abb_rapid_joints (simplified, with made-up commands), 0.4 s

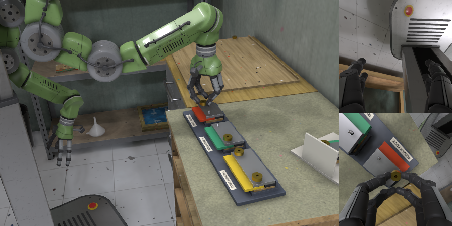R joints 22 -17 66 65 118 150 -23, 446 -346 925, 0 0 -100, -49 87 0, 18, tips 19 -16 147, 18 18 147, -18 7 143, -18 -6 143. L joints -6 -21 -11 80 157 86 -111, 59 189 552, -42 0 -91, 0 -100 0, 126, tips 18 74 147, 18 -74 147, -18 -74 147, -18 74 147. Torso joints 744. Base. Camera -165 -1153 1465, 44 74 -50, 85 -53 -5
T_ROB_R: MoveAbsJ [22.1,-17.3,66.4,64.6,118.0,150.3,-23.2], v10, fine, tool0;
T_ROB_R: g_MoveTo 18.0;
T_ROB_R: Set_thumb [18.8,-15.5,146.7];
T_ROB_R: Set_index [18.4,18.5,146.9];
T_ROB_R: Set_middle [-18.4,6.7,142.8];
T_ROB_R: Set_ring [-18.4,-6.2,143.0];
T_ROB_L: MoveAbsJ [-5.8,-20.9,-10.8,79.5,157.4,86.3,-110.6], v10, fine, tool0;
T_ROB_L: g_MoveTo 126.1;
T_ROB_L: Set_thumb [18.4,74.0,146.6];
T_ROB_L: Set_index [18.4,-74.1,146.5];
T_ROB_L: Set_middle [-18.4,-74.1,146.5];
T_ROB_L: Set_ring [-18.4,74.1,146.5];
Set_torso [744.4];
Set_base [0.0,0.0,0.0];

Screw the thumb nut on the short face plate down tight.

T_ROB_R: MoveAbsJ [24.0,-14.5,63.1,65.5,117.2,151.2,24.6], v40, fine, tool0;
T_ROB_R: g_MoveTo 2.6;
T_ROB_R: Set_thumb [18.6,-5.9,143.0];
T_ROB_R: Set_index [18.4,2.2,140.7];
T_ROB_R: Set_middle [-18.4,2.8,141.2];
T_ROB_R: Set_ring [-18.4,-2.2,141.3];
T_ROB_L: MoveAbsJ [-5.7,-20.8,-10.8,79.3,157.4,86.1,-110.6], v10, fine, tool0;
Set_torso [745.2];
Set_base [0.1,0.0,0.0];
